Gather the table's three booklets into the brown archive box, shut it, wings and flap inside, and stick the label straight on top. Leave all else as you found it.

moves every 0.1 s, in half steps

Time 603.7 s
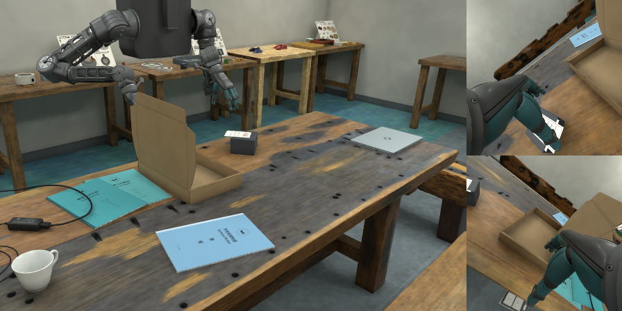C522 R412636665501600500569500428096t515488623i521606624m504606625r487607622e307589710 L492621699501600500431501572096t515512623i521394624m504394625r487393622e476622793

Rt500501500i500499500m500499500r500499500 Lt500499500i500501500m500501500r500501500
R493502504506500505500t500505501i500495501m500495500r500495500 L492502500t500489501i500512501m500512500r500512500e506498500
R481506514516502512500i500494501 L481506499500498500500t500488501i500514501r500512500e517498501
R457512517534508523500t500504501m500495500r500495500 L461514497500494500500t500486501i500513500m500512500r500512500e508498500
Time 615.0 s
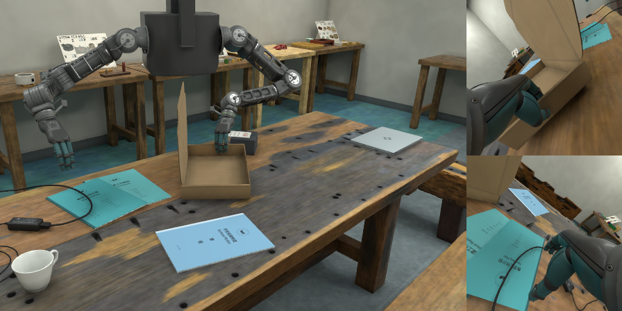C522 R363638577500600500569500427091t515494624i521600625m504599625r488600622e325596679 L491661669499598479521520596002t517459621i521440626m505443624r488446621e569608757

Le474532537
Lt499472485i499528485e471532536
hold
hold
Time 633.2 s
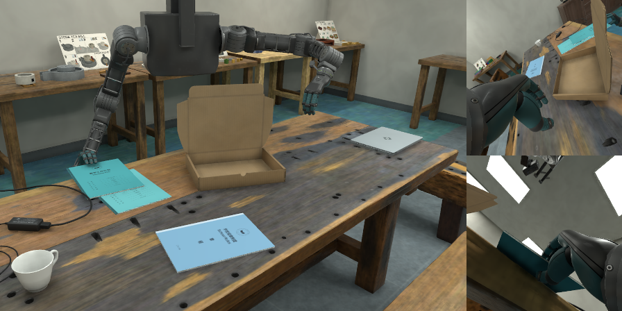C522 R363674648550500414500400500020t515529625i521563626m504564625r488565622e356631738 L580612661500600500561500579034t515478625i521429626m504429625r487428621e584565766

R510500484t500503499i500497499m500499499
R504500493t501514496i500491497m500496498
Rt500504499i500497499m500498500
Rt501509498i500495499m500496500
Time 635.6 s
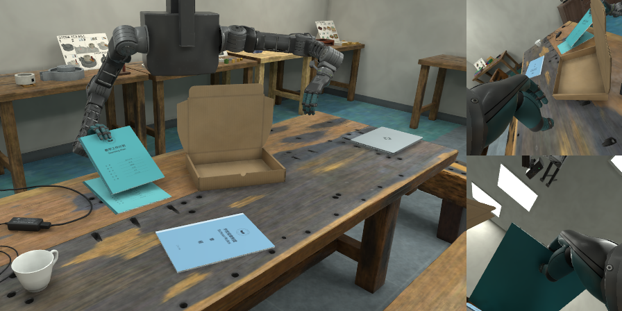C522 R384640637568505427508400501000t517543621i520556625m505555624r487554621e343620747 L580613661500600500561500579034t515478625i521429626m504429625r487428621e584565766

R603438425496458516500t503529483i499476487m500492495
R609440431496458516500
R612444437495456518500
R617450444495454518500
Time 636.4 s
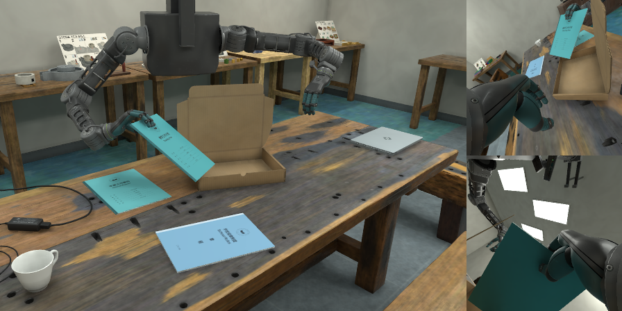C522 R431619617596523482526405516000t517543621i521556625m504555623r487554621e335617694 L580613661500600500561500579034t515478625i521429626m504429625r487428621e584565766

R578470489500450515500
R577478493502452514500t502528484i499475487r501497499
R587498503502460506500e579508424
R595518517501468498500e592526451
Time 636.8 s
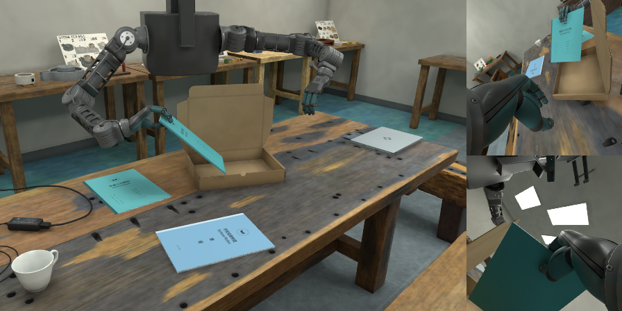C522 R447616617594532514527407525000t517543621i520556625m504555623r488554621e347615674 L579613661500600500561500579034t515478625i521429626m504429625r487428621e584565766

R598546541502478491500
R587560553503488489500
R563556550503494489500i499474486
R538540536502496491500
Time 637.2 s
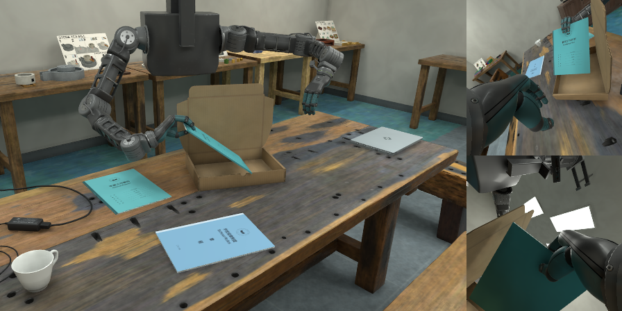C522 R465626627593525526518405526000t517543621i520556625m504555623r488554621e362623673 L580612661500600500561500579034t515478625i521429626m504429625r487428621e584565766

R518520518
hold
hold
hold
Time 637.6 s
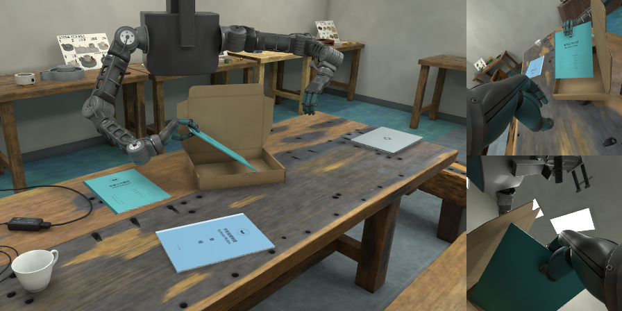C522 R467628629594523526516405526000t517543621i521555625m504555623r488554621e364624674 L580613661500600500561500579034t515478625i521429626m504429625r487428621e584565766

R502494501502500501500
R509488502505498503500
R516478506509496503500
R523472506511496503500t501528485r500497499
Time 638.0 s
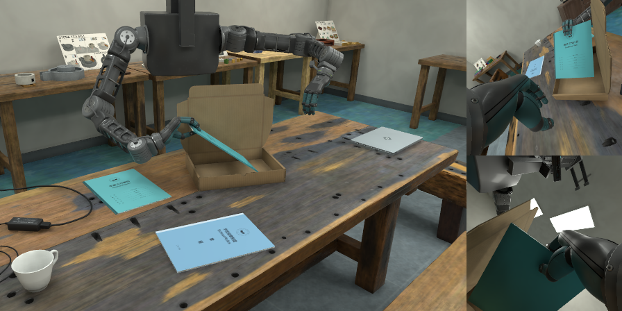C522 R469626630593524528518404523000t517543621i521555625m504555623r488554621e364624673 L579613661500600500561500579034t515478625i521429626m504429625r487428621e584565766

R521476506511496503500
R514482504507498502500
R506490500504500501500
R500496500502500499500
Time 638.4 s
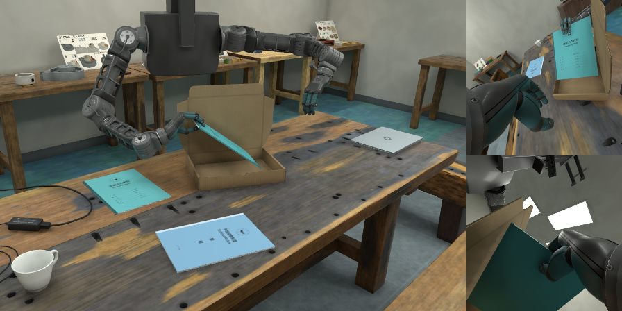C522 R472622631592525531520404518000t517543621i521555625m504555623r488554621e365623672 L580613661500600500561500579034t515478625i521429626m504429625r487428621e584565766

hold
hold
R509506502
R516514506
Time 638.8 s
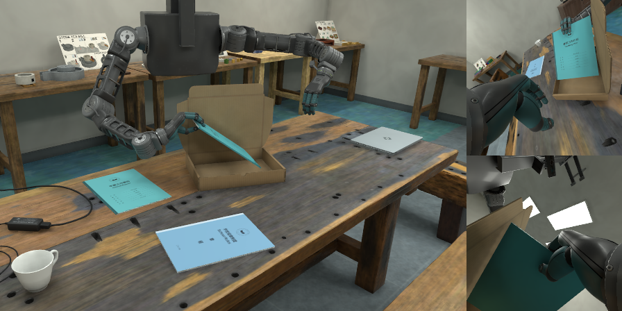C522 R472623631592524532519404518000t517543621i521555625m504555623r488554621e365623672 L579613661500600500561500579034t515478625i521429626m504429625r487428621e584565766

R531526512502500499500
R540536515
R546542515504500499500
R544542514504500499500
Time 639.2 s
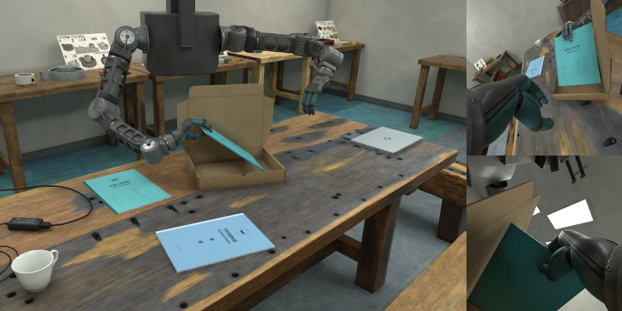C522 R480630634592524532519403517000t517543621i521555625m504555623r488554621e372626673 L580613661500600500561500579034t515478625i521429626m504429625r487428621e584565766

R533544513503500497500t501527485i498474485m501491495
R521546508
R507548504500500500500
R496548499498500507500
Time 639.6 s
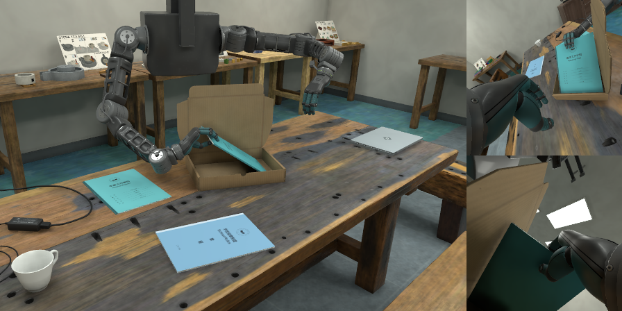C522 R485639635592523532518403515000t516543621i520555625m505555623r488554621e379627674 L580613661500600500561500579034t515478625i521429626m504429625r487428621e584565766

R488550495496500516500
R484552494494500521500
R484550494492500523500
R488548495492500523500t500522490i499480490m500494497
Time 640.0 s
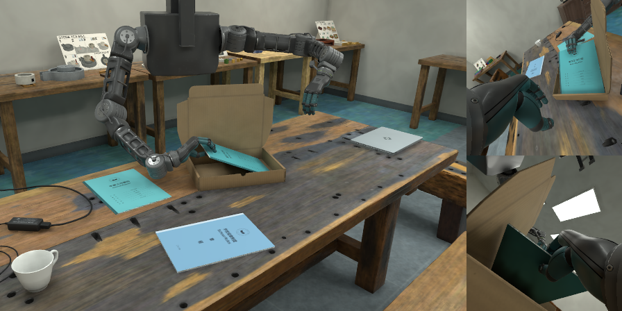C522 R482650634588535531531407519000t516542622i520554624m505554623r488554621e377626672 L580613661500600500561500579034t515478625i521429626m504429625r487428621e584565766

R493538498495500518500t500508497i500493497m500498499r500499500
R496526499497500511500t500500499i500502500m500502500r500502500
R498514501t500499499i499504500m500504500r500505500
R498506501499500502500t500497499i499506500m500506500r500506500
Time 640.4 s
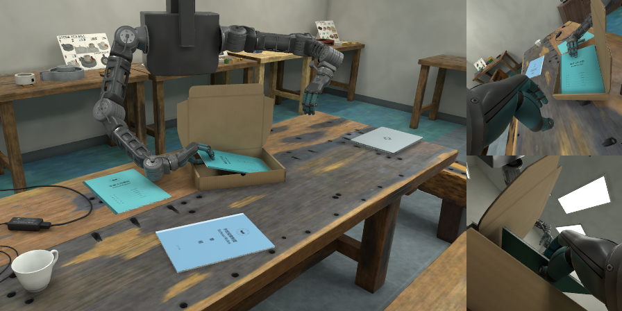C522 R481657634585544530539410521003t516538622i521556624m505556623r488555621e376625671 L580613661500600500561500579034t515478625i521429626m504429625r487428621e584565766

R498502499498500507500t499490501i500511501m500510502r500510500
R495500497496500514500t499487502r500510501
R490498495492500528500t499488502i501505501m499506502
R486496496487500541500t499491501
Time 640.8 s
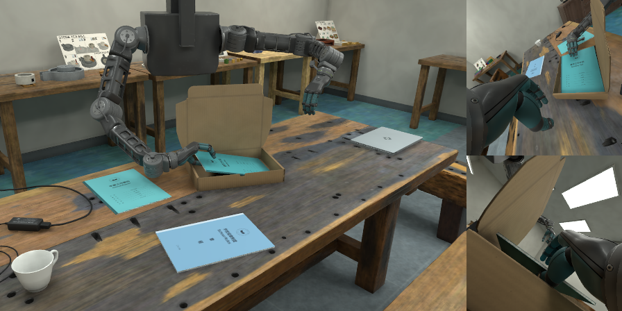C522 R480657634580553529548416524026t515525624i521567625m505566625r488566622e372624670 L580612661500600500561500579034t515478625i521429626m504429625r487428621e584565766

R481496493485500548500
R479496492485500548500
R474490491486500544500t500501500e459452467
R470482490488500537500t500503500
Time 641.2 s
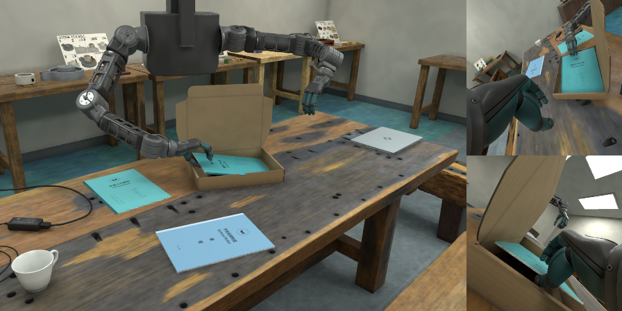C522 R475657632557579522573439532032t515520624i521567625m504567625r488567622e362614663 L580612661500600500561500579034t515478625i521429626m504429625r487428621e584565766

R465466490493500525500t500504500i500501500
R464452490496500514500t500505500
R470454492t500504500
R479466494501500502500
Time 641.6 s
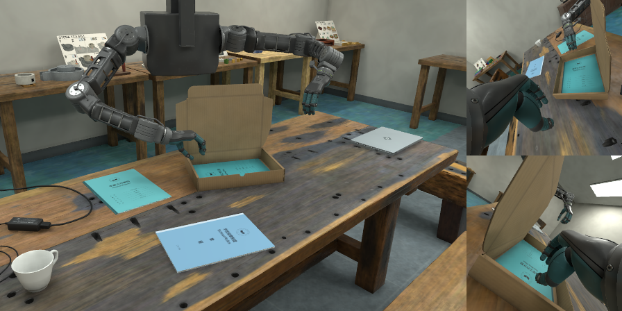C522 R467649630547587518580450534027t515525625i521568625m504567625r488567622e354606659 L579613661500600500561500579034t515478625i521429626m504429625r487428621e584565766

R491482498
hold
hold
hold
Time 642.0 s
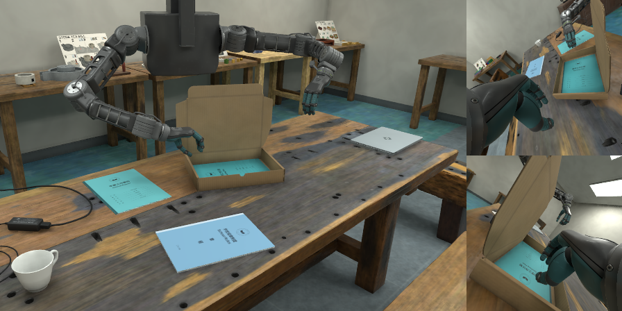C522 R466647630546587519580450533026t515526624i521568625m504567625r488567622e353605659 L580613661500600500561500579034t515478625i521429626m504429625r487428621e584565766

R499502484501510496500t500488500i500511500m500512500r500512500
R497506463501522489500t500476500i500523500m500523500r500524500
R493512435502542479500t500470500i500528500m500529500r500525500
R493516414504558472500i500520500m500521500r500519499
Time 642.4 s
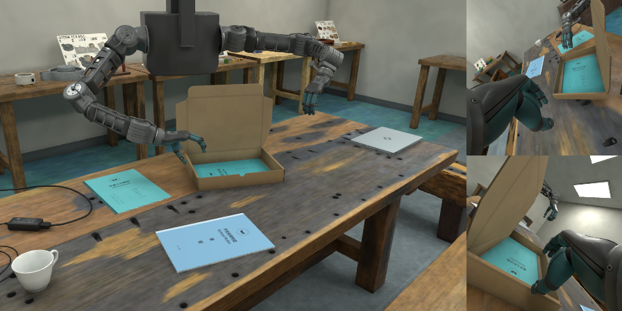C522 R466648620558581509579441516079t515499625i521594626m504593626r488592622e351607662 L580612661500600500561500579034t515478625i521429626m504429625r487428621e584565766

R490520405505568469500t500490499r500511499
R489518403506574471500
R488514405506576473500
R485512408507578475500
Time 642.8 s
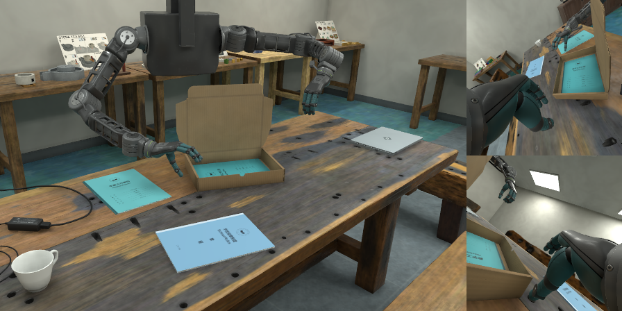C522 R464651599570568479563427475090t515494624i521599626m504600626r488600621e352618673 L580613661500600500561500579034t515478625i521429626m504429625r487428621e584565766

R482512412510578478500
R477510417513578481500
R474508422518578484500
R472506427521578485500
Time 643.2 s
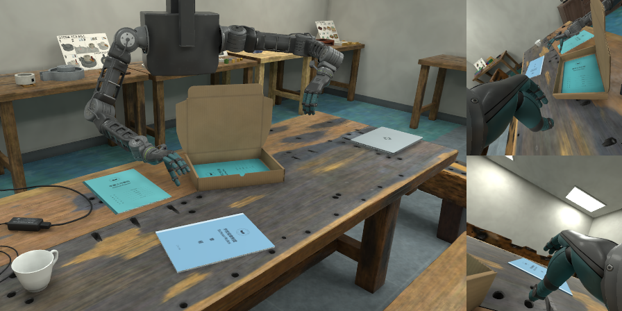C522 R458653581559564451530426440090t515494624i521599626m504600626r488600621e362629685 L580613661500600500561500579034t515478625i521429626m504429625r487428621e584565766

R467506433525576486500e581536534
R464506438529574487500e581524517
R459502441536572487500e577512500
R457504448540570488500e566500476
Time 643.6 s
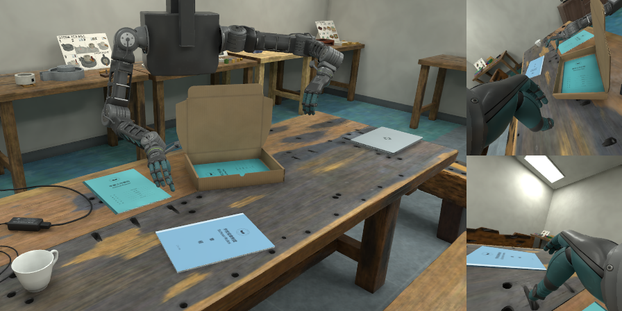C522 R450655568537572442487442420090t515494624i521599626m504600626r488600621e377635689 L580613661500600500561500579034t515478625i521429626m504429625r487428621e584565766

R453514456547564488500e549486456
R447524462553560488500e536474439
R439540470558552491500e529470437
R437552479559542495500e518466436
